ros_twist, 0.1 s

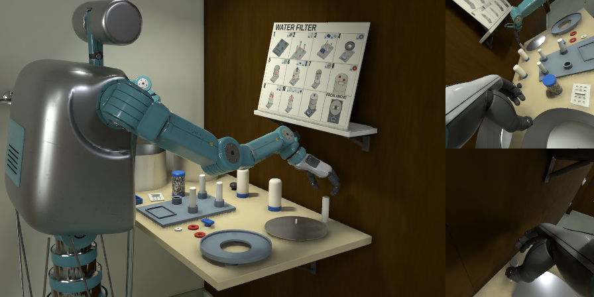R 748 -211 115, 47 16 -87, 33 -94 1, 44, tips 15 17 124, 24 76 126, 7 76 125. L 490 399 192, -1 0 -100, -64 77 0, 36, tips 15 -21 125, 24 -73 125, 6 -73 126. Base. Camera -384 -1378 618, 52 82 -23, 84 -54 1

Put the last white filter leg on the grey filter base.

right_twist: {linear: {x: 0.006, y: 0.000, z: -0.001}, angular: {x: 0.02, y: 0.00, z: -0.03}}
right_gripper: {position: 0.045}
right_thumb: {thumb_x: 0.000, thumb_y: 0.000, thumb_z: 0.000}
right_index: {index_x: 0.000, index_y: 0.000, index_z: 0.000}
right_middle: {middle_x: 0.000, middle_y: 0.000, middle_z: 0.000}
left_twist: {linear: {x: 0.000, y: 0.000, z: 0.000}, angular: {x: 0.00, y: 0.00, z: 0.00}}
left_gripper: {position: 0.036}
left_thumb: {thumb_x: 0.000, thumb_y: 0.000, thumb_z: 0.000}
left_index: {index_x: 0.000, index_y: 0.000, index_z: 0.000}
left_middle: {middle_x: 0.000, middle_y: 0.000, middle_z: 0.000}
cmd_vel: {linear: {x: 0.000, y: 0.000}, angular: {z: 0.00}}
